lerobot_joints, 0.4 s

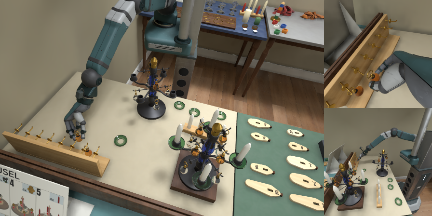R joints -71 66 63 11 89, 284 755 93, -40 67 -62, 88 12 -45, 12, tips 15 28 124, 15 65 125, 6 43 64. Torso joints 651. Base. Camera -56 1170 785, 4 -68 -73, -99 -14 8
{"j1.pos": -71.0, "j2.pos": 66.2, "j3.pos": 62.5, "j4.pos": 11.2, "j5.pos": 89.0, "grip.pos": 12, "thumb_x.pos": 15.3, "thumb_y.pos": 27.7, "thumb_z.pos": 124.1, "index_x.pos": 15.4, "index_y.pos": 65.3, "index_z.pos": 125.0, "middle_x.pos": 6.4, "middle_y.pos": 43.4, "middle_z.pos": 63.7, "t1.pos": 651.4, "forward.pos": 0.0, "left.pos": 0.0, "turn_left.pos": 0.0}

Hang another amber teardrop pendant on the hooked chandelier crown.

{"j1.pos": -65.9, "j2.pos": 61.0, "j3.pos": 60.4, "j4.pos": 20.9, "j5.pos": 88.6, "grip.pos": 0, "thumb_x.pos": 15.3, "thumb_y.pos": 33.8, "thumb_z.pos": 122.5, "index_x.pos": 16.3, "index_y.pos": 58.0, "index_z.pos": 123.8, "middle_x.pos": 6.4, "middle_y.pos": 44.4, "middle_z.pos": 63.0, "t1.pos": 651.4, "forward.pos": -0.1, "left.pos": 0.0, "turn_left.pos": 0.0}
